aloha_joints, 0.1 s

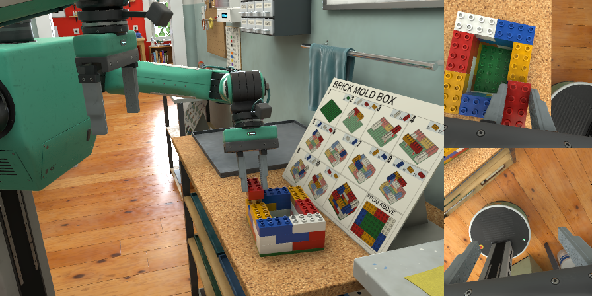R joints 127 58 -93 128 -57 100 -108, 382 -241 306, 0 0 -100, 0 -100 0, 110. L joints 77 24 -76 103 79 -77 3, 566 -35 98, 11 -38 -92, -96 -29 0, 30. Torso joints 544. Base. Camera 649 -786 451, -18 92 -33, 98 18 -5
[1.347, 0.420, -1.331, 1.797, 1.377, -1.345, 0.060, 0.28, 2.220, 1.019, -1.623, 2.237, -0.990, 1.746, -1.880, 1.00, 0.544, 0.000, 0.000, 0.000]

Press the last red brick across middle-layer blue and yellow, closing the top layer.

[1.346, 0.425, -1.330, 1.801, 1.378, -1.345, 0.058, 0.00, 2.220, 1.019, -1.623, 2.237, -0.990, 1.746, -1.880, 1.00, 0.544, 0.000, 0.000, 0.000]
